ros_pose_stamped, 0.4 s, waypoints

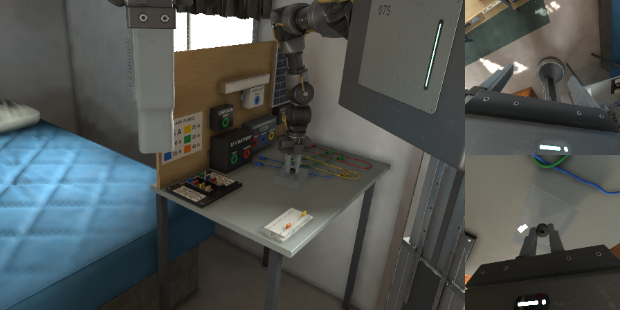R 7 -634 856, 0 0 -100, -100 4 0, 23. L 564 289 1370, 0 0 -100, 0 -100 0, 110. Base. Camera 581 582 1453, -25 -89 -38, -97 25 5
right_pose: {position: {x: 0.0069, y: -0.6341, z: 0.8562}, orientation: {x: 0.692, y: -0.722, z: 0.000, w: 0.002}}
right_gripper: {position: 0.0229}
left_pose: {position: {x: 0.5644, y: 0.2893, z: 1.3705}, orientation: {x: -1.000, y: 0.000, z: 0.000, w: 0.000}}
left_gripper: {position: 0.1100}
base: {forward: 0.0000, left: 0.0000, turn_left: 0.000}

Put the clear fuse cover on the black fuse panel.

right_pose: {position: {x: 0.0239, y: -0.6289, z: 0.9090}, orientation: {x: 0.602, y: -0.799, z: 0.000, w: 0.001}}
right_gripper: {position: 0.0170}
left_pose: {position: {x: 0.5641, y: 0.2899, z: 1.3705}, orientation: {x: -1.000, y: 0.000, z: 0.000, w: 0.000}}
